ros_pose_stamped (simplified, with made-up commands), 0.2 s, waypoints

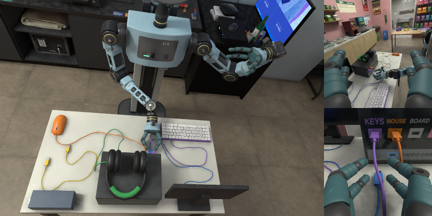R 530 13 46, 96 1 -27, 1 -100 0, 34, tips 19 -25 131, 19 25 131, -19 24 131, -19 -24 131. L 295 345 483, 40 -91 -7, -91 -39 -14, 112, tips 19 66 131, 19 -66 131, -19 -66 131, -19 66 131. Base. Camera 982 -114 1084, -56 15 -82, 2 99 17
right_pose: {position: {x: 0.5301, y: 0.0126, z: 0.0456}, orientation: {x: -0.797, y: -0.002, z: -0.604, w: 0.003}}
right_gripper: {position: 0.0335}
right_thumb: {thumb_x: 0.0186, thumb_y: -0.0251, thumb_z: 0.1313}
right_index: {index_x: 0.0186, index_y: 0.0246, index_z: 0.1310}
right_middle: {middle_x: -0.0186, middle_y: 0.0241, middle_z: 0.1306}
right_ring: {ring_x: -0.0186, ring_y: -0.0245, ring_z: 0.1312}
left_pose: {position: {x: 0.2950, y: 0.3446, z: 0.4829}, orientation: {x: 0.581, y: -0.443, z: 0.596, w: 0.332}}
left_gripper: {position: 0.1117}
left_thumb: {thumb_x: 0.0186, thumb_y: 0.0661, thumb_z: 0.1310}
left_index: {index_x: 0.0186, index_y: -0.0662, index_z: 0.1310}
left_middle: {middle_x: -0.0186, middle_y: -0.0662, middle_z: 0.1310}
left_ring: {ring_x: -0.0186, ring_y: 0.0661, ring_z: 0.1310}
base: {forward: 0.0000, left: 0.0000, turn_left: 0.000}

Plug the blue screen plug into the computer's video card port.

right_pose: {position: {x: 0.5317, y: 0.0126, z: 0.0302}, orientation: {x: -0.797, y: 0.000, z: -0.604, w: 0.002}}
right_gripper: {position: 0.0330}
right_thumb: {thumb_x: 0.0186, thumb_y: -0.0247, thumb_z: 0.1305}
right_index: {index_x: 0.0186, index_y: 0.0248, index_z: 0.1309}
right_middle: {middle_x: -0.0186, middle_y: 0.0245, middle_z: 0.1313}
right_ring: {ring_x: -0.0186, ring_y: -0.0254, ring_z: 0.1311}
left_pose: {position: {x: 0.2947, y: 0.3439, z: 0.4832}, orientation: {x: 0.581, y: -0.444, z: 0.596, w: 0.332}}
base: {forward: 0.0001, left: -0.0004, turn_left: 0.000}
